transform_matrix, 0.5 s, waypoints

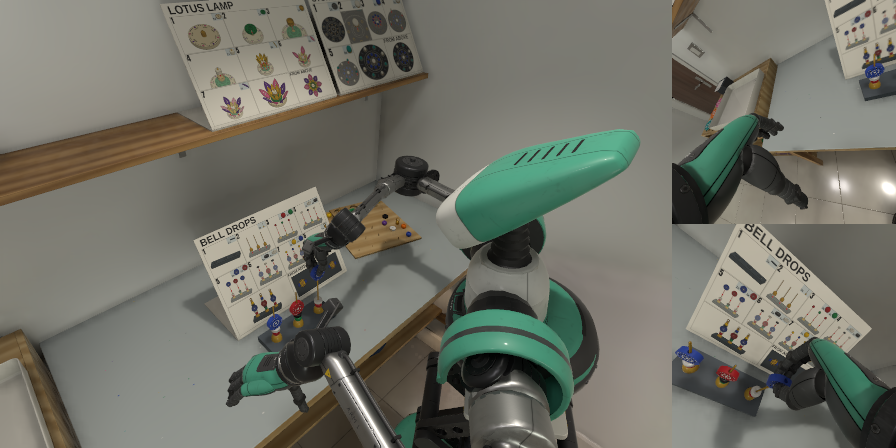R 486 -104 179, 1 1 -100, 85 -53 1, 8, tips 15 34 124, 23 56 126, 6 58 125, -10 42 56, -22 42 51. L 415 299 231, -1 0 -100, -100 0 1, 96, tips 15 12 123, 21 -106 124, 4 -106 125, -13 -107 122, -28 -104 102. Base. Camera 180 654 883, 26 -78 -56, -95 -31 0
right matrix: 0.531 0.847 0.013 0.486 0.847 -0.531 0.006 -0.104 0.012 0.008 -1.000 0.179; gripper: 0.008; thumb: 0.015 0.034 0.124; index: 0.023 0.056 0.126; middle: 0.006 0.058 0.125; ring: -0.010 0.042 0.056; little: -0.022 0.042 0.051
left matrix: -0.001 -1.000 -0.007 0.415 -1.000 0.001 0.004 0.299 -0.004 0.007 -1.000 0.231; gripper: 0.096; thumb: 0.015 0.012 0.123; index: 0.021 -0.106 0.124; middle: 0.004 -0.106 0.125; ring: -0.013 -0.107 0.122; little: -0.028 -0.104 0.102
base: 0.000 0.000 0.000

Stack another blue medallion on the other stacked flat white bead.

right matrix: 0.531 0.848 0.013 0.487 0.848 -0.531 0.006 -0.106 0.012 0.008 -1.000 0.167; gripper: 0.000; thumb: 0.016 0.045 0.120; index: 0.022 0.050 0.123; middle: 0.006 0.053 0.123; little: -0.021 0.041 0.051
